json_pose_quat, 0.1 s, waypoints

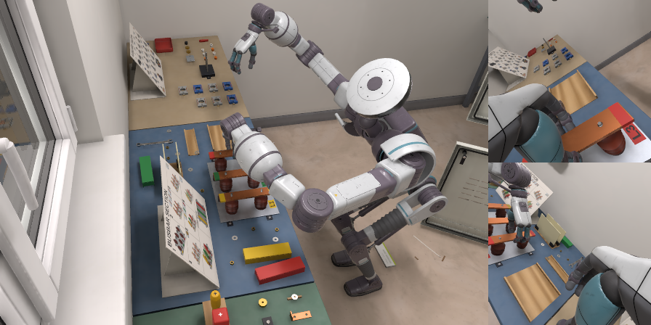R 600 -477 301, 0 0 -100, 91 42 0, 52, tips 21 22 153, 30 94 155, 6 94 154. L 721 -122 101, -1 0 -100, -2 100 0, 34, tips 22 -30 153, 30 -83 155, 6 -84 154. Base. Camera 988 1242 1262, -17 -73 -66, -98 21 2
{"right": {"position": [0.600, -0.477, 0.301], "rotation": [0.001, -0.541, -0.841, -0.002], "gripper": 0.052, "thumb": [0.021, 0.022, 0.153], "index": [0.030, 0.094, 0.155], "middle": [0.006, 0.094, 0.154]}, "left": {"position": [0.721, -0.122, 0.101], "rotation": [0.006, 0.011, -1.000, -0.001], "gripper": 0.034, "thumb": [0.022, -0.030, 0.153], "index": [0.030, -0.083, 0.155], "middle": [0.006, -0.084, 0.154]}, "base": [0.000, 0.000, 0.000]}

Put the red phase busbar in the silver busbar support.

{"right": {"position": [0.600, -0.478, 0.302], "index": [0.030, 0.095, 0.154]}, "left": {"position": [0.721, -0.121, 0.097], "rotation": [0.010, 0.011, -1.000, 0.000], "gripper": 0.019, "thumb": [0.024, -0.060, 0.143], "index": [0.030, -0.063, 0.148], "middle": [0.007, -0.072, 0.150]}, "base": [0.000, -0.001, 0.000]}
